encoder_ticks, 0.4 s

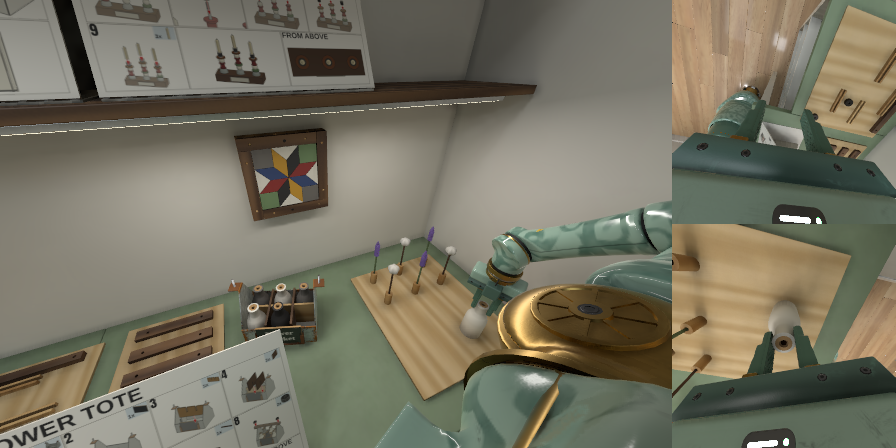R joints 65 115 -106 103 -101 52 -124, 146 -621 922, 1 -1 -100, -100 -9 -1, 27. L joints 76 72 -71 89 -132 113 -128, 450 477 1059, 0 0 -100, 96 -29 0, 50. Torso joints 406. Base. Head -42 34. Camera 110 -59 1462, 62 -55 -56, -67 -74 0
2789,3352,837,3220,902,2641,641,27,2917,2867,1245,3064,543,3333,595,50,406,0,0,2048,1571,2435

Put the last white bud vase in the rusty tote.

2778,3374,871,3241,898,2669,633,21,2916,2868,1246,3063,544,3331,595,50,406,0,0,2048,1572,2435
